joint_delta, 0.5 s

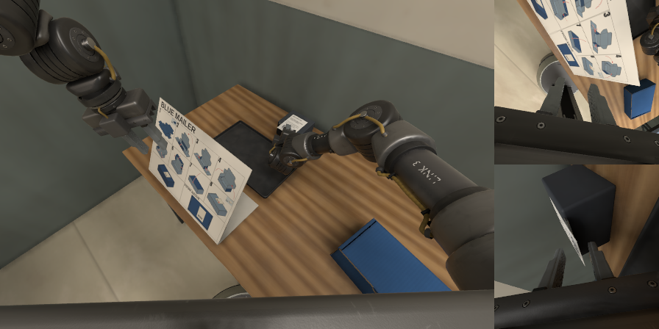R joints 76 6 -136 66 -19 -69 76, 741 -179 81, 93 -24 -27, -22 22 -95, 36. L joints 118 42 -102 125 -68 22 0, 439 197 346, 1 -26 -97, 4 -97 26, 36. Torso joints 787. Base. Head -2 53. Camera 124 -2 694, 59 -2 -80, -3 -100 0

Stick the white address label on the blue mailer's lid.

R499499499494502504500464 L499498499496500500497500 B500500500
